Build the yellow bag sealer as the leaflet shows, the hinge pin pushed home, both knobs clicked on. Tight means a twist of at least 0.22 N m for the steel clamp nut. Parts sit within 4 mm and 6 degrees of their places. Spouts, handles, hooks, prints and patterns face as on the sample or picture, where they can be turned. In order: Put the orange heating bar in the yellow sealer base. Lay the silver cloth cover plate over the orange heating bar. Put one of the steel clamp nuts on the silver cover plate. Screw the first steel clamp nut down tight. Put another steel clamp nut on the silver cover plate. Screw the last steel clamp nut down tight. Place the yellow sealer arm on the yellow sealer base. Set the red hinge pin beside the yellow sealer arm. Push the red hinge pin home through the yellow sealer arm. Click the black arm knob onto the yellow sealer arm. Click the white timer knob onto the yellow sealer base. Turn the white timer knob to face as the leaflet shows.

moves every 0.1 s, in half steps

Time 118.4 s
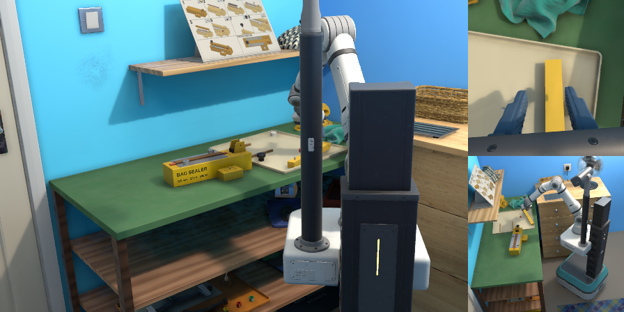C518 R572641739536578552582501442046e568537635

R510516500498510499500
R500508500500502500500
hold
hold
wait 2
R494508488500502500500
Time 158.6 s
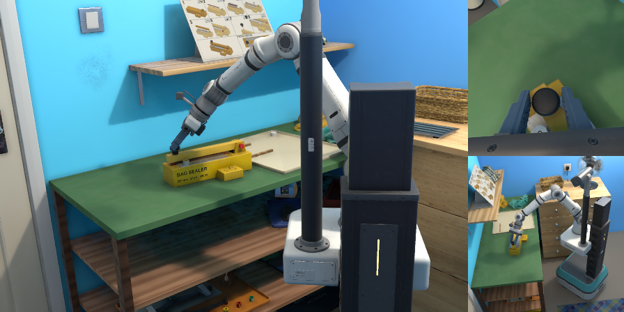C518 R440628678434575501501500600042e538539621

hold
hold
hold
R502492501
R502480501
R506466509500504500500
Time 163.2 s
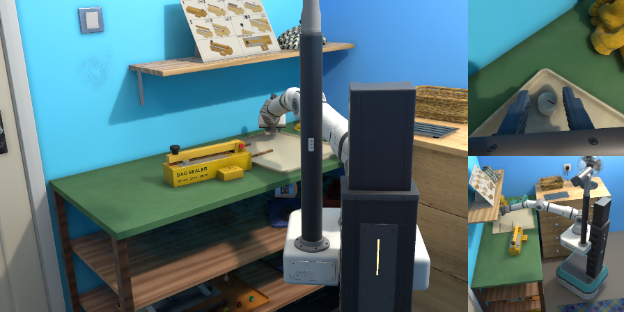C518 R535653809510556582599500488035e554596674

R501522498
R500508500
hold
R500498500500500500467
hold
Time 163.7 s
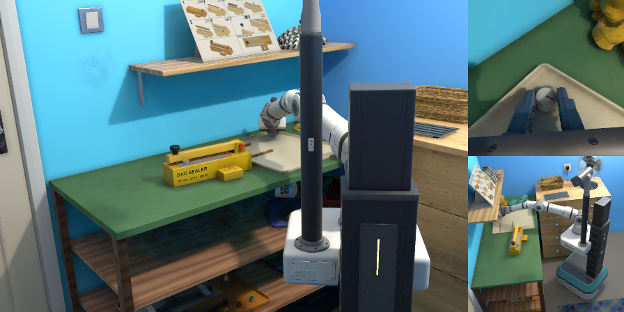C518 R535655809510556582599500488026e553597674

hold
hold
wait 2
R500494500
R500486497
R499476492498498499500
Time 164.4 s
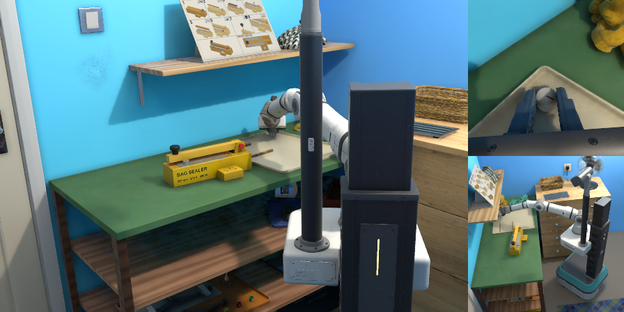C518 R535653809510556582599500488025e554596674

R499468482497496498500
R499464462492494497500
R498462439489490494500
R495466412485484494500
R494474394483480493500
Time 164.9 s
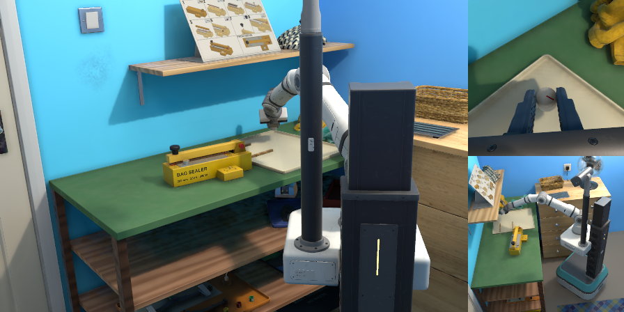C518 R534644794504562578600495498025e555575666

R491480384483480493500
R490484383485478494500
R488488384488476496500
R487488386491476498500
R485488389493478500500
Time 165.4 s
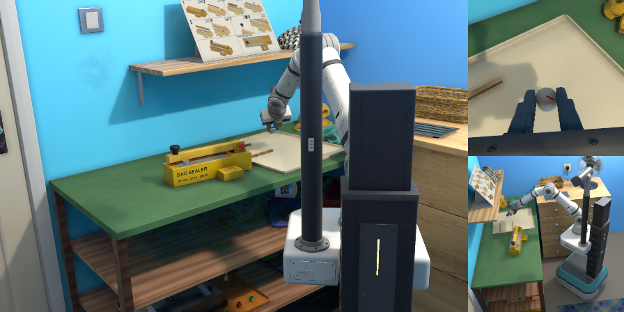C518 R530639764491570571598492519025e559550649

R483490395496478499500
R481492399496476499500
R479492400497476500500
R480492403499476502500
R477496406499476502500
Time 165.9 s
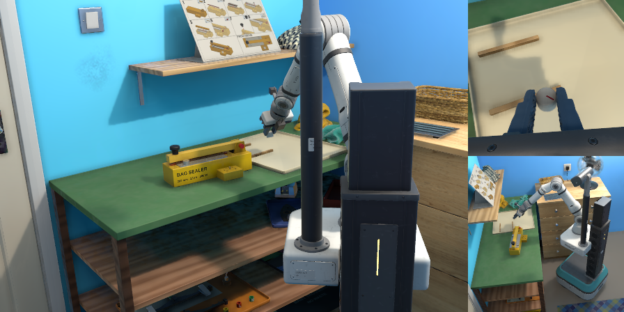C518 R525636738477571566592493540025e563536632

R477498411499478504500
R474498414499478504500
R472498417502476504500
R471498421502476504500
R472500424504476505500
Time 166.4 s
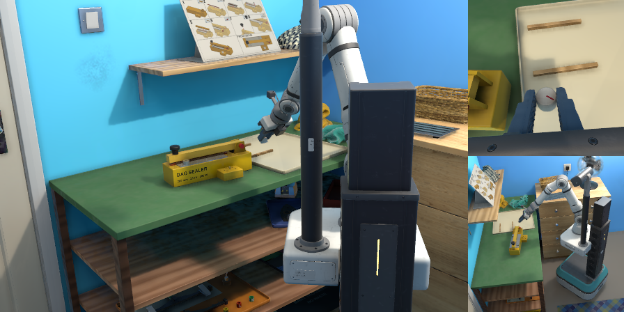C518 R519635718462570561583495556025e565529620

R469500427502476507500
R468500432502478507500
R467500433502478507500
R468502436504478505500
R465504439502478507500
